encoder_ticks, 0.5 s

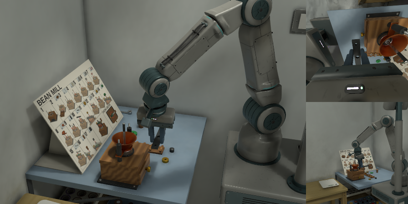R joints -28 11 7 119 -13 58 -48, 391 185 157, 0 -21 -98, 100 3 0, 22. Torso joints 431. Camera 169 1090 767, 23 -86 -46, -97 -26 1
1727,2171,2131,3396,1900,2711,1496,22,431

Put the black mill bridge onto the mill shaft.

1749,2251,2122,3145,1902,2875,1438,0,431
